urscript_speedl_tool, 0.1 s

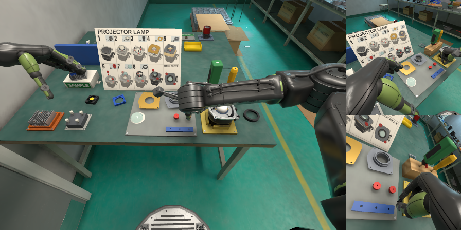R 67 461 372, -1 100 1, 36 0 93, 0, tips 15 36 124, 16 58 125, 6 44 72, -10 40 65, -22 40 58. L -297 266 337, 54 82 -21, -35 -1 -94, 96, tips 15 12 123, 21 -106 124, 4 -106 125, -13 -107 122, -28 -104 102. Base. Head -1 51. Camera 553, 0 78 63, 100 0 0

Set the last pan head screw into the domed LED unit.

speedl(in_tool([-0.164, 0.109, -0.094, 0.03, 0.00, 0.91]), a=5) # right
rq_move(255) # right
set_thumb([0.000, 0.000, 0.000]) # right
set_index([0.000, 0.000, 0.000]) # right
set_middle([0.000, 0.000, 0.000]) # right
set_ring([0.000, 0.000, 0.000]) # right
set_little([0.000, 0.000, 0.000]) # right
speedl(in_tool([0.000, 0.000, 0.000, 0.00, 0.00, 0.00]), a=5) # left
rq_move(0) # left
set_thumb([0.000, 0.000, 0.000]) # left
set_index([0.000, 0.000, 0.000]) # left
set_middle([0.000, 0.000, 0.000]) # left
set_ring([0.000, 0.000, 0.000]) # left
set_little([0.000, 0.000, 0.000]) # left
set_base([0.000, 0.000, 0.00])
set_head([0.00, 0.00])
